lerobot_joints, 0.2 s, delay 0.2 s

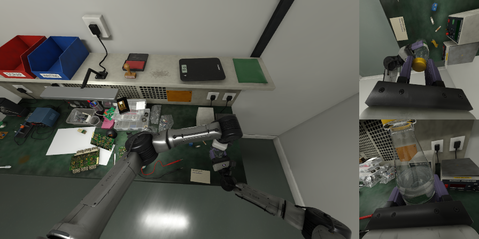R joints 10 47 -68 102 -83 -53 -55, 422 -222 160, 98 21 0, 21 -98 0, 57. L joints 60 -10 -75 84 57 -105 151, 412 -174 319, 0 1 -100, 91 -41 0, 31. Torso joints 523. Base. Head 0 60. Camera 227 0 876, 50 0 -87, 0 -100 0
{"right_j1.pos": 10.3, "right_j2.pos": 47.5, "right_j3.pos": -68.4, "right_j4.pos": 102.1, "right_j5.pos": -83.5, "right_j6.pos": -53.0, "right_j7.pos": -55.1, "right_grip.pos": 60, "left_j1.pos": 60.2, "left_j2.pos": -9.8, "left_j3.pos": -75.2, "left_j4.pos": 83.8, "left_j5.pos": 57.3, "left_j6.pos": -104.8, "left_j7.pos": 151.3, "left_grip.pos": 33, "t1.pos": 522.9, "forward.pos": 0.0, "left.pos": 0.0, "turn_left.pos": 0.0, "pan.pos": 0.1, "tilt.pos": 60.0}

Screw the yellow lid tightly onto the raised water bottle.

{"right_j1.pos": 10.3, "right_j2.pos": 46.8, "right_j3.pos": -68.4, "right_j4.pos": 102.0, "right_j5.pos": -83.3, "right_j6.pos": -53.0, "right_j7.pos": -55.8, "right_grip.pos": 57, "left_j1.pos": 60.2, "left_j2.pos": -16.7, "left_j3.pos": -75.8, "left_j4.pos": 74.0, "left_j5.pos": 55.3, "left_j6.pos": -101.9, "left_j7.pos": 155.5, "left_grip.pos": 30, "t1.pos": 524.1, "forward.pos": 0.0, "left.pos": 0.1, "turn_left.pos": 0.0, "pan.pos": 0.2, "tilt.pos": 60.0}
